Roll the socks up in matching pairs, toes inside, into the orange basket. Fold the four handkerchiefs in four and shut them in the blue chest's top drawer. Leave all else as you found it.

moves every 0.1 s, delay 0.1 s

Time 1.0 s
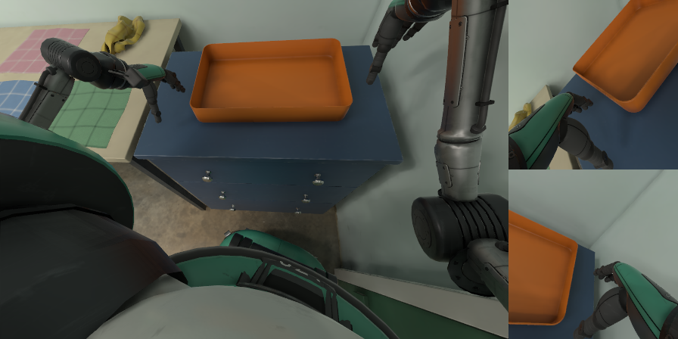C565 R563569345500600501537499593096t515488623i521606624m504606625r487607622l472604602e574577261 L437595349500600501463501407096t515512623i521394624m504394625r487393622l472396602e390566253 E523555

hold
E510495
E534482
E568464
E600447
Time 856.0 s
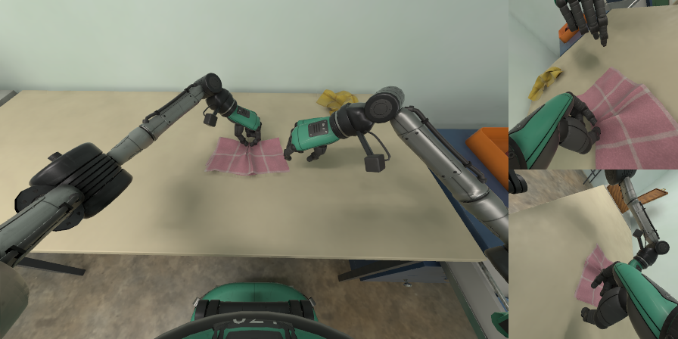C554 R535596331501597525400500504024t515519625i515574626m507543574r490540566l479539560e610575261 L500615362501600500400501501000t516461621i517444622m507456567r490459559l479460553e437564292 E500545

Li502515495m500499498r500499498
Lt502485494l500499499
Lt502483494i502516494m500499499r500499499
Li502516493r500499499
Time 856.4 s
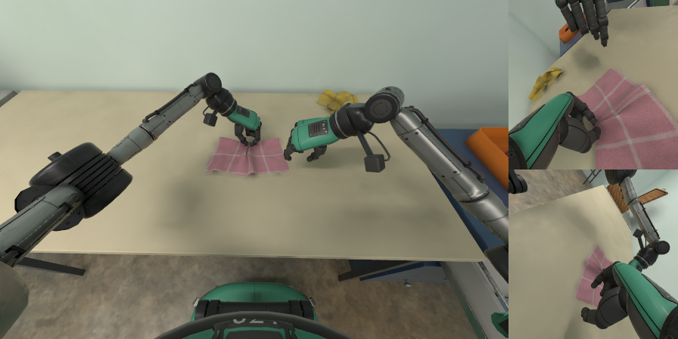C554 R535596331501597525400500504024t515519625i515574626m507543574r490540566l479539560e610575261 L500614362501600500400501501000t516460621i518445623m507456563r490458556l478459551e437564293 E500545

L499505500t502482493i503517493
hold
hold
hold
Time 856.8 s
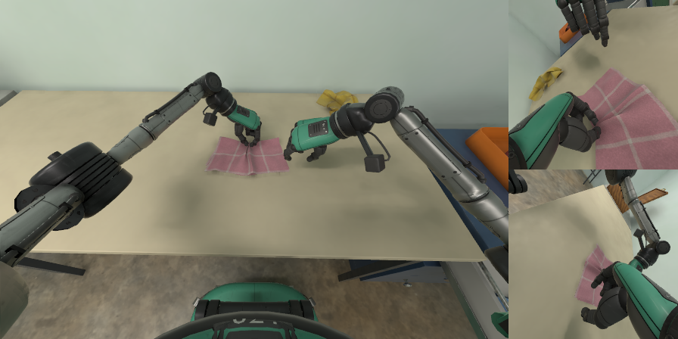C554 R535596331501597525400500504024t515519625i515574626m507543574r490540566l479539560e610575261 L500614362501600500400501501000t516460622i520445623m507455563r490457556l478458551e437564292 E500545

hold
hold
L499505499
hold
Lt502482492
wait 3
R491502504502499500500t500497500i500503500
R482503507503499500500
R478504508504499500500
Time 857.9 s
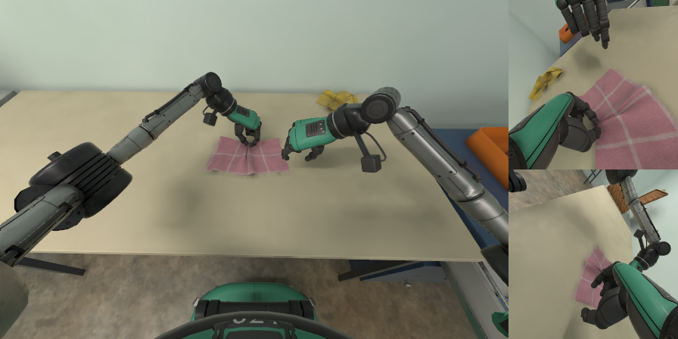C554 R532597332501596527400500503026t515518625i515576626m507543574r490540566l479539560e609575261 L500614362501600500400501501000t516460622i520445623m507455563r490457556l478458551e437564293 E500545

R478504508505499500500 Li499517492
R479504508505499500500
R479504508505499500500
R479504509504499500500
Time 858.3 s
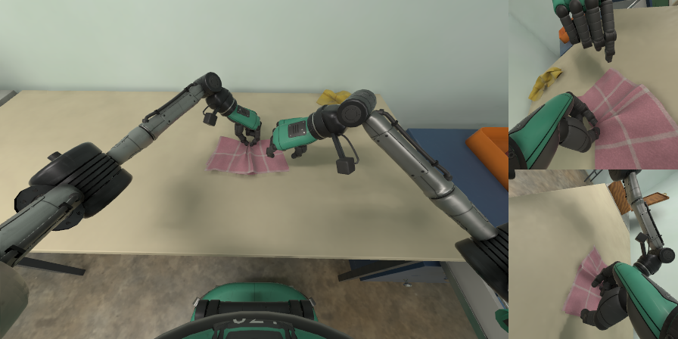C554 R523598335501594533400500502029t515517625i515577626m507543574r490540566l479539560e603578265 L500614362501600500400501501000t514460622i517445623m507455563r490457556l478458551e437564293 E500545

R478504509504499500500 Lt504482493
R478504508505499500500
R479504508505499500500
R482505508504499500500 Li503518492
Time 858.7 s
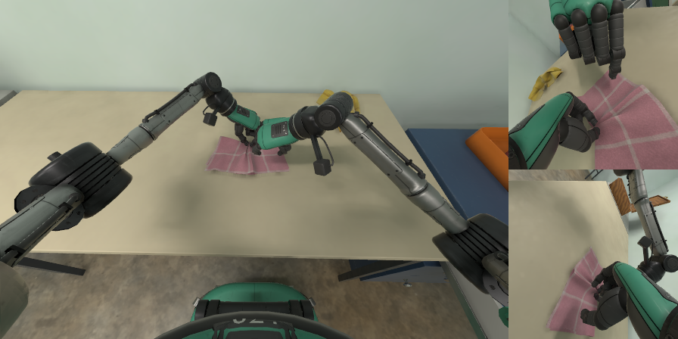C554 R515599338501592538400500501029t515517625i515577626m507543574r490540566l479539560e597580269 L500614362501600500400501501000t514460622i517445623m507455563r490457556l478458551e437564292 E500545

R485507508503500500500 Lt504481492
R486508507502500501500
R486508507502500501500
R486508508503500500500
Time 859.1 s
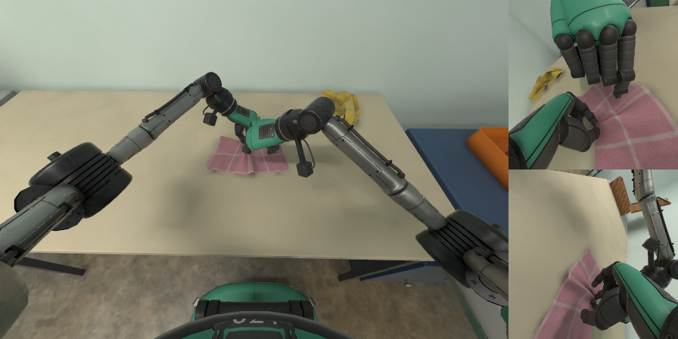C554 R507602342500591542400499500029t515517625i515577626m507543574r490540566l479539560e592582271 L500614362501600500400501501000t514460622i517445623m507455563r490457556l478458551e437564292 E500545

R485508508503500500500
R486508507503500500500
R487508506
R492505505501500500500
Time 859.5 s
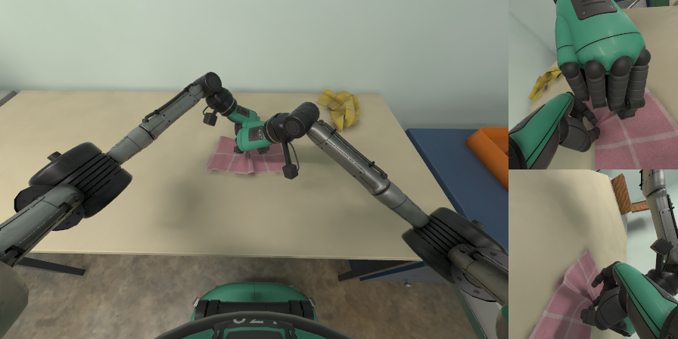C554 R502605345500589546400500500029t515517625i515577626m507543574r490540566l479539560e587583273 L500614362501600500400501501000t514460622i517445623m507455563r490457556l478458551e437564292 E500545

hold
hold
R500500500
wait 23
R499503501
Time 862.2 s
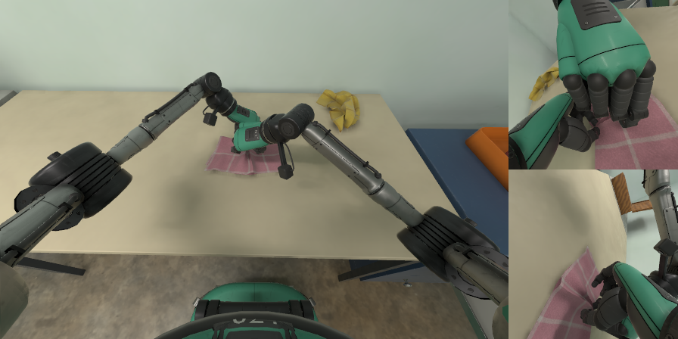C554 R500606346500588547400500500029t515517625i515577626m507543574r490540566l479539560e585583273 L500614362501600500400501501000t514460622i517445623m507455563r490457556l478458551e437564292 E500545

R498506502
R497508503
R497508503501500500500
R497508502
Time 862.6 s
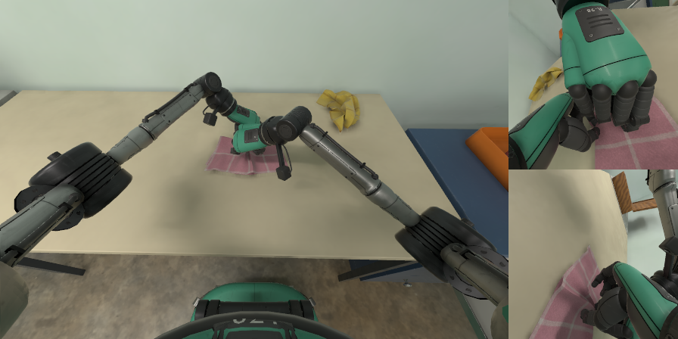C554 R499609347500588547400500500029t515517625i515577626m507543574r490540566l479539560e584584273 L500614362501600500400501501000t514460622i517445623m507455563r490457556l478458551e437564292 E500545

R497507502
R498506502
R499506501
R500506500
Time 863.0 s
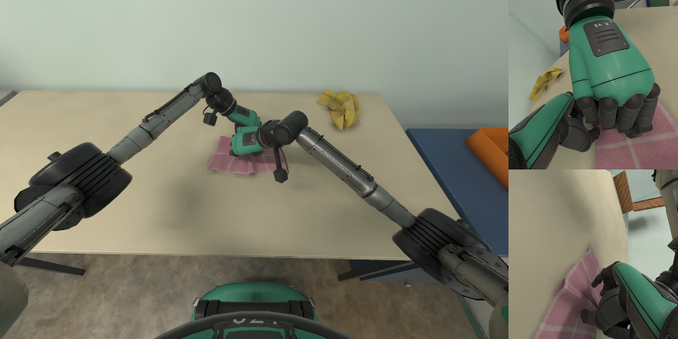C554 R498611347500588547400500500029t515517625i515577626m507543574r490540566l479539560e583584273 L500614362501600500400501501000t514460622i517445623m507455563r490457556l478458551e437564292 E500545

R500505500
R501504501
hold
hold
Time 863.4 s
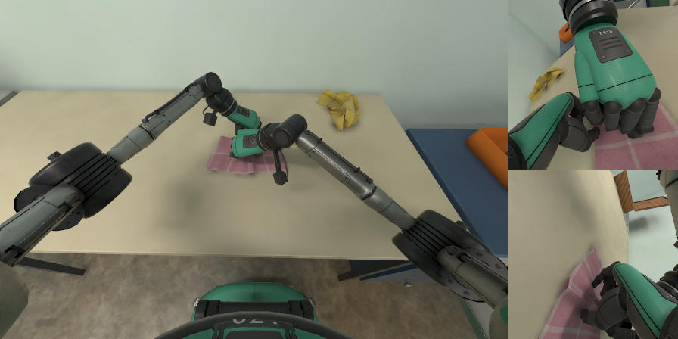C554 R498613347500588547400500500029t515517625i515577626m507543574r490540566l479539560e583585272 L500614362501600500400501501000t514460622i517445623m507455563r490457556l478458551e437564292 E500545

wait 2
R500502502
R500504502
R500505502
R500505502
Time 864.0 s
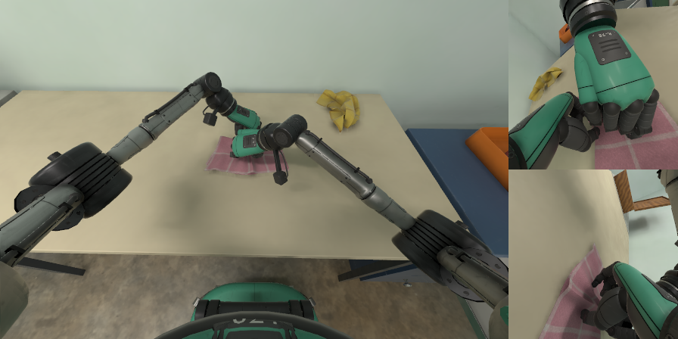C554 R498614348500588548400500500029t514516624i515577625m507543574r490540566l479539560e583585273 L500614362501600500400501501000t514460622i517445623m507455563r490457556l478458551e437564293 E500545

Rt501500500
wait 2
Rt501506500i500495500
hold
R501506502i500495500
Rt502505500i501494500
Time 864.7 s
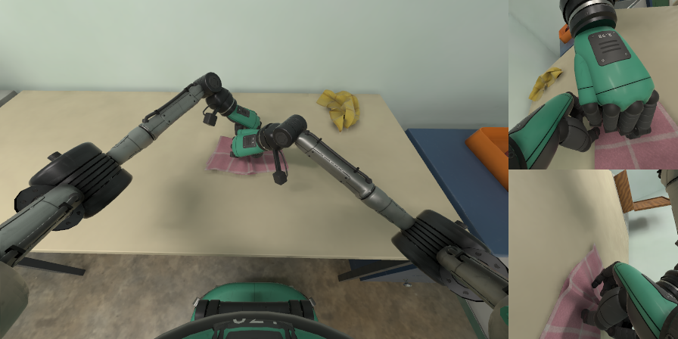C554 R498614348500588548400499500026t514518624i514575625m507543574r490540566l479539560e583585273 L500614362501600500400501501000t514460622i517445623m507455563r490457556l478458551e437564293 E500545

Rt502505500i501494500
Ri501494500
Rt502506500i501493500
R501506501i501492500
Rt502506500i501491500
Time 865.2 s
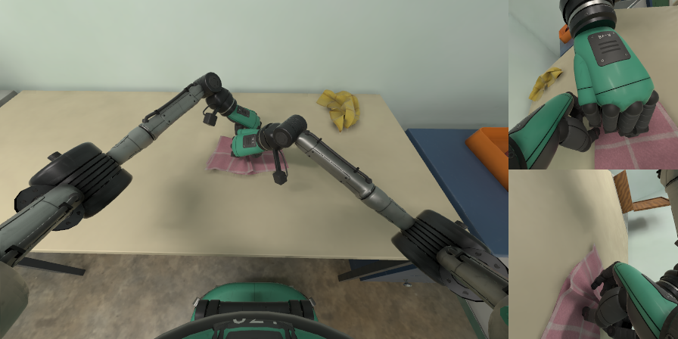C554 R497614348499588548400499500021t514522625i514572626m507543574r490540566l479539560e583585273 L500614362501600500400501501000t514460622i517445623m507455563r490457556l478458551e437564293 E500545

Rt501506500i501490499
Rt501506500i501489499
Rt501506500i501489499
Rt501506500i501489499
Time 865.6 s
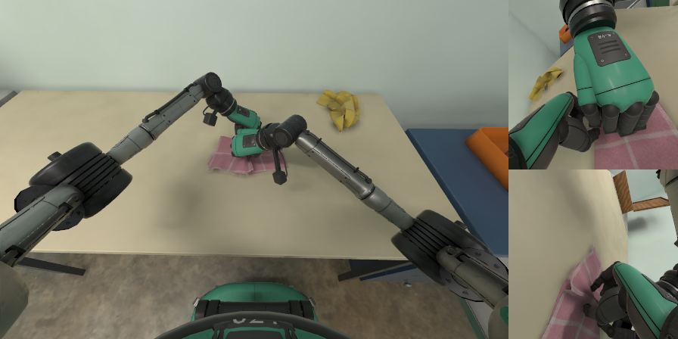C554 R497613348499588548400499500013t514528625i514567627m507543574r490540566l479539560e583585273 L500614362501600500400501501000t514460622i517445623m507455563r490457556l478458551e437564293 E500545

Rt501506500i502488499
Rt501506499i502487498
Rt501506499i502486498
Rt500506500i502487498
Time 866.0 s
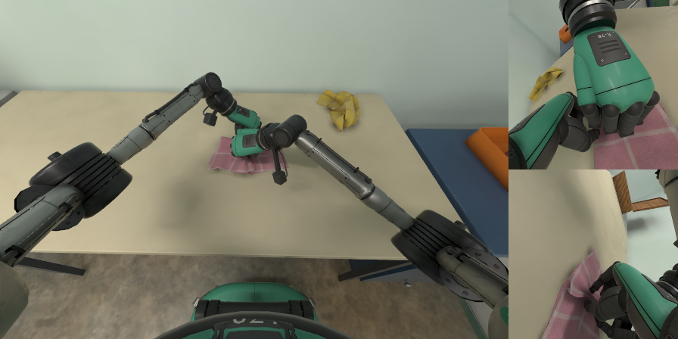C554 R497613348499588548400498500003t515534625i515561627m507543574r490540566l479539560e583585273 L500614362501600500400501501000t514460622i517445623m507455563r490457556l478458551e437564293 E500545

Rt500504500i502488497
Rt500505500i502488497
Rt501506499
Rt500507499i501493498
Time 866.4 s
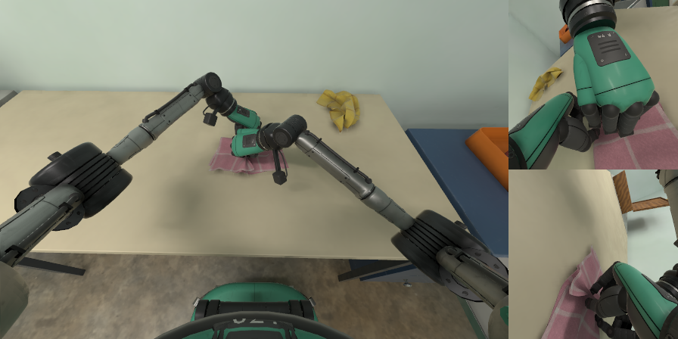C554 R497613348499588548400498500000t514538625i516556627m507543574r490540566l479539560e583585273 L500614362501600500400501501000t514460622i517445623m507455563r490457556l478458551e437564293 E500545

Ri501496499
R502506501t502512496i502486495r500500499l500500499
Rt503521492i504477491m500500497r500500497l500500497
Rt504528487i506470486l501500497
Rm500500497r500500497
Rm500500497r500500497l501501498
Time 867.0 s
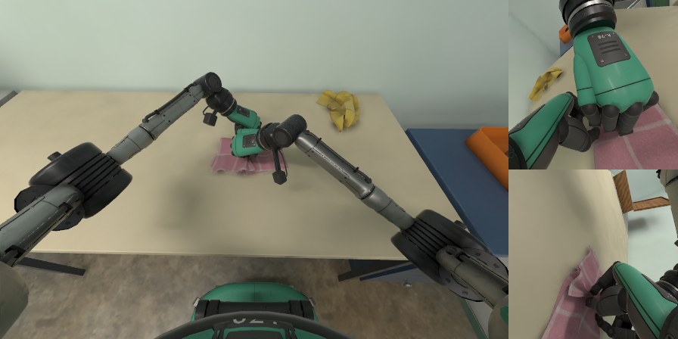C554 R497613348499588548400499500000t514539625i516553626m507543571r490540563l479539557e583585273 L500614362501600500400501501000t514460622i517445623m507455563r490457556l478458551e437564293 E500545

Rm500500497l500500498
Rm500500497r500500497l500500498
Rm500500497l500500498
R502507501m500500497r500501497l500501498
Rm500500497l500501498
Rm500501498r500501498l500501498
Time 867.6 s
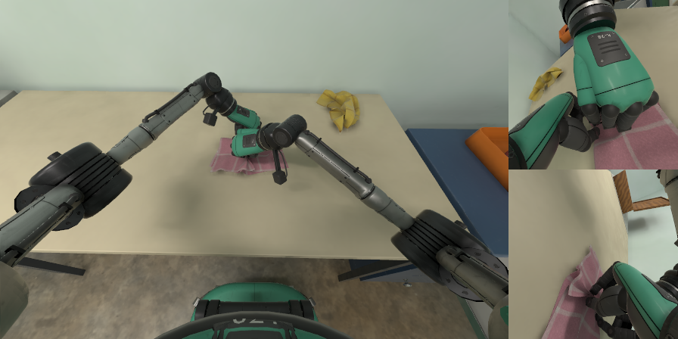C554 R497613348499588548400499500000t514539625i516553626m507544566r490540559l479540554e583585273 L500614362501600500400501501000t514460622i517445623m507455563r490457556l478458551e437564293 E500545

Rm500501498l500501498
Rr499501499
R502503501m500501499 L500502500
R502498501r499501499 L499496500
R502491501r500501499 L499490501
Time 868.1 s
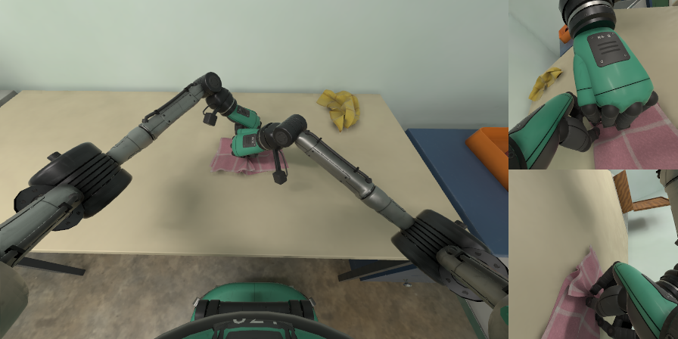C554 R497613348499588548400499500000t514539625i516553626m507545563r490542556l478542551e583585273 L500614362501600500400501501000t514460622i517445623m507455563r490457556l478458551e437564292 E500545

R501486500t504525489i505474488 L500485501
R500484499t502518494i503482493r500501499 L500484499
R500485499t502514495i503484494 L499485499
R500485500 L499485500
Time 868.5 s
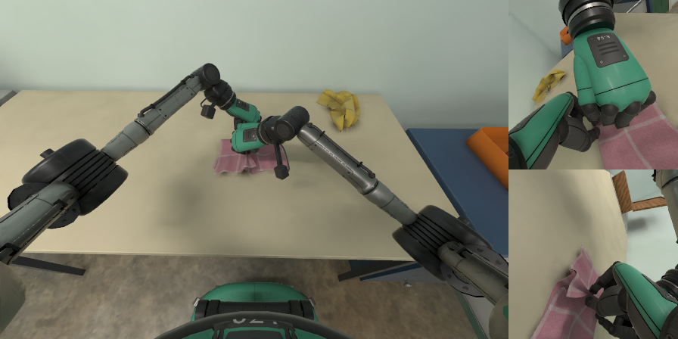C554 R498608348500588547400500501000t515539625i520553626m507545563r490543556l478542551e583583274 L500608362501600500400501501000t514460622i517445623m507455563r490457556l478458551e436563293 E500545

R501485501 L499485501
R501485501 L499486500
R500485500 L500486500
R500485500 L500485499
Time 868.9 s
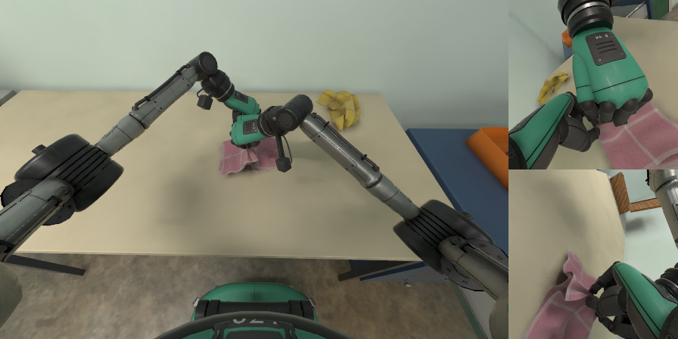C554 R498602348500588547400500500000t514539625i518554626m507545563r490543555l478542551e584582276 L500602362501600500400501501000t514460622i517445623m507455563r490457556l478458551e435561293 E500545

R500485500 L500485500
R500489500 L499489500
L500494500
hold
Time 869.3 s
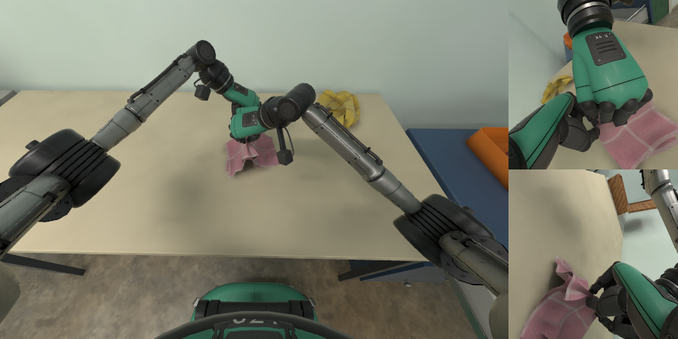C554 R498596348500588547400500500000t514539625i518554626m507545563r490543555l478542551e583580278 L500597362501600500400501501000t514460622i517445623m507455563r490457556l478458551e434559294 E500545

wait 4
L500501499
hold
hold
hold
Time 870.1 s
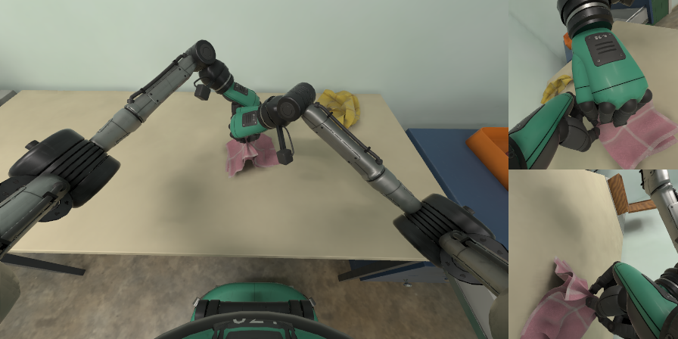C554 R498597348500588547400500500000t514539625i518554626m507545563r490543555l478542551e583580278 L500597362501600500400501501000t514460622i517445623m507455563r490457556l478458551e434559294 E500545

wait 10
R500499499i501485494 L500499500
Rt502504498i500495498m500499503r500499502l500499501
R500499498t501486500i498514500m500498507r500498506l501498506 L500498500
Rt501474500i498526499m500499506r500497507l501498505 L500498500
Rt500474500i498528499m499499508r500499507l501499506 L500498500
R500500499i499516499m500499504 L500498500
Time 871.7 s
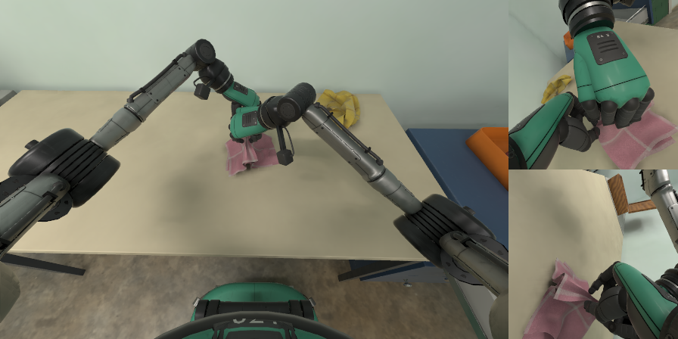C554 R498596348500588547400500500013t515527625i516566626m507544569r490541561l479540555e584580277 L500596362501600500400501501000t514460622i517445623m507455563r490457556l478458551e434559294 E500545

R500499498m500500504r500500502
R500499498r500500502l500500501 L500498500
Rl500500501 L500498500
R500500499r500500501 L500498501
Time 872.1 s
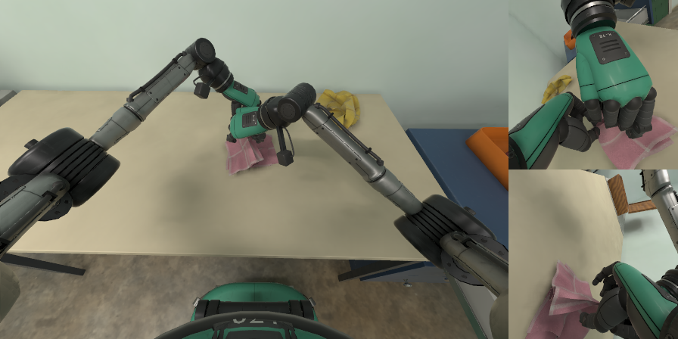C554 R498596347500588547400500500036t514511624i515582625m506543574r490540565l479539559e584580277 L500596362501600500400501501000t514460622i517445623m507455563r490457556l478458551e434558294 E500545

R500500498 L500498501
L500498500
R500499499 L500498500
R500499499 L500498500
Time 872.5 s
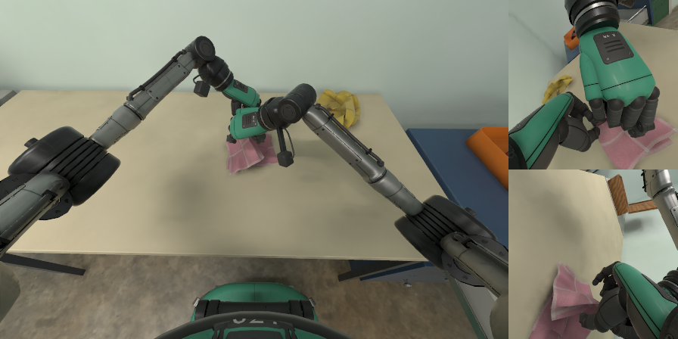C554 R498596347500588547400500500037t515511624i515582625m506543574r490540566l479539560e584580277 L500595362501600500400501501000t514460622i517445623m507455563r490457556l478458551e434558294 E500545

R500499498 L500498500
L500498500
hold
R500499499 L500498500
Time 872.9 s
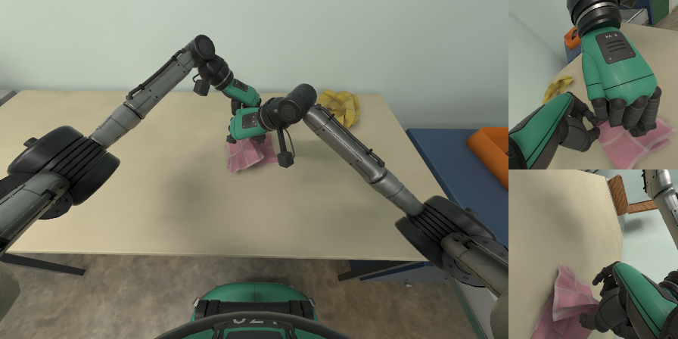C554 R498596346500588547400500500037t515511624i515582625m506543574r490540566l479539560e584580277 L500595362501600500400501501000t514460622i517445623m507455563r490457556l478458551e435558294 E500545

R500499498
L500498500
hold
hold
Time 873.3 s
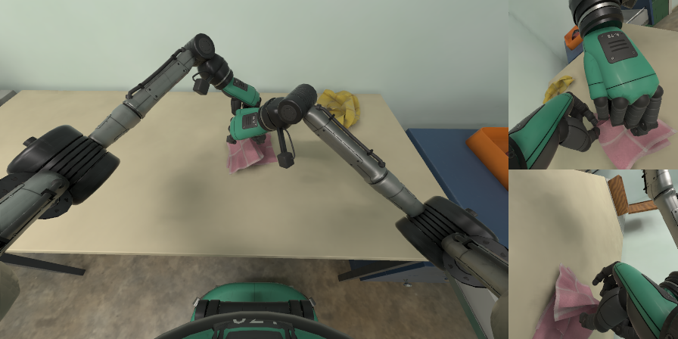C554 R498596346500588547400500500037t515511624i515582625m506543574r490540566l479539560e584580277 L500594362501600500400501501000t514460622i517445623m507455563r490457556l478458551e435557295 E500545

hold
hold
R503500495503499501500t500504500i500497500
R506501490506498502500t501507500i501494500m500500499r500500499
R508502488508498503500t500502500i500498500m499500500r500500499
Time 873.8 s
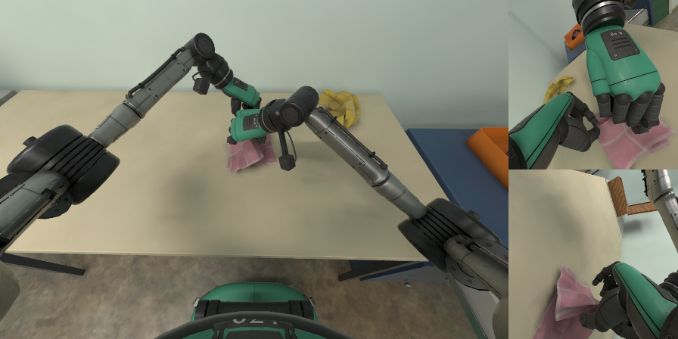C554 R499596344499587550400499499034t515513624i515580625m506543574r490540566l479539560e585581276 L500594362501600500400501501000t514460622i517445623m507455563r490457556l478458551e435557294 E500545

R507502489508498503500t500506500i500494500
R507502489508498503500t500499500i500502500r500500501
R507502489508497503500i500502500
R507502489508497503500m501500500
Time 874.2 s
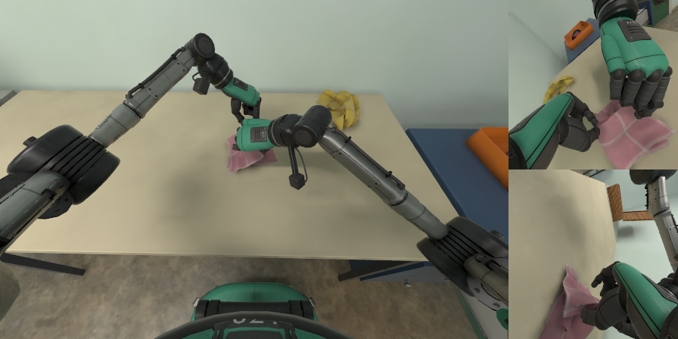C554 R502596341494581558400495497028t515517624i515576625m506543574r490540566l479539560e592583268 L499594362501600500400501501000t514460622i517445623m507455563r490457556l478458551e435557295 E500545

R507502489508498503500
R508502489508498503500
R508501489508497503500
R507502489507497503500
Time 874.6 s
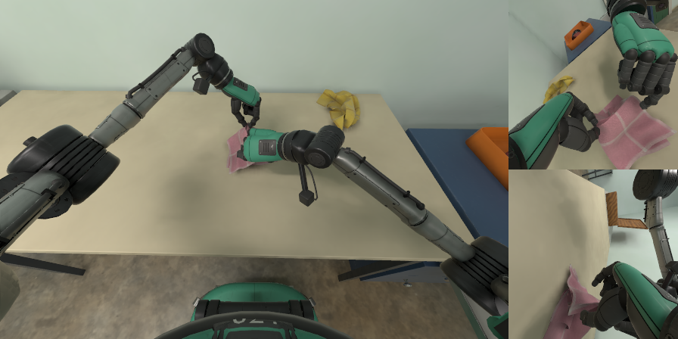C554 R505597336488572568401491492032t515515624i515579625m507543574r490540566l479539560e599584260 L499594362501600500400501501000t514460622i517445623m507455563r490457556l478458551e435557295 E500545

R506502490507498503500
R504501494
hold
hold
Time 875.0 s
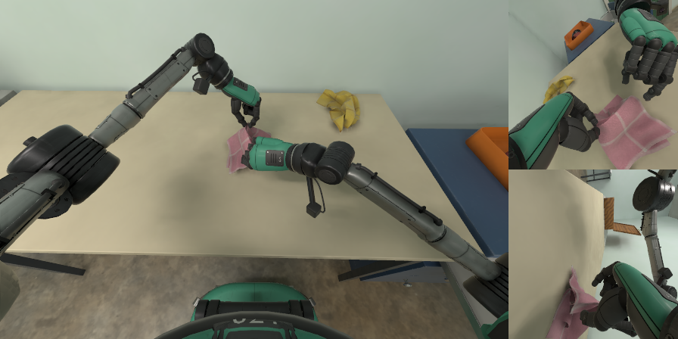C554 R507597333483566573401488488032t515515624i515579625m507543574r490540566l479539560e605583254 L499594363501600500400501501000t514460622i517445623m507455563r490457556l478458551e435557295 E500545

R500500500
R502500500t500497500i500503500
R509500502497501498500t500492500i500508500
R517500506493502497500t500490500i500509500
R522500508491503497500
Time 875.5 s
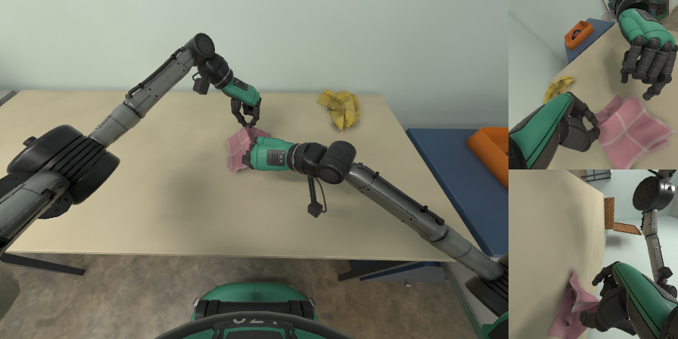C554 R508598333485567572401489489036t515511624i515583625m507543574r490540566l479539560e605583254 L499594362501600500400501501000t514460622i517445623m507455563r490457556l478458551e435557295 E500545

R523500508490503497500i500503500
R523500507490503496500
R523500507490503496500
R522501508490503496500
